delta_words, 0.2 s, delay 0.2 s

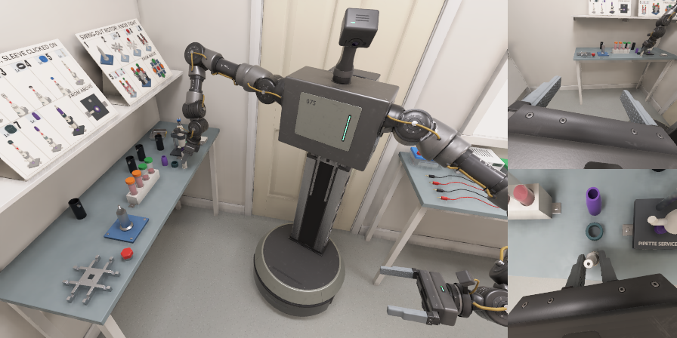R -320 777 1070, -42 91 -2, -4 0 100, 24. L 351 598 320, -95 20 26, 30 20 93, 110. Base. Camera 828, 3 61 79, 100 -4 0

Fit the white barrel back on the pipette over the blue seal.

R up 8 tipaway 0 close 23 L right 0 B500500500
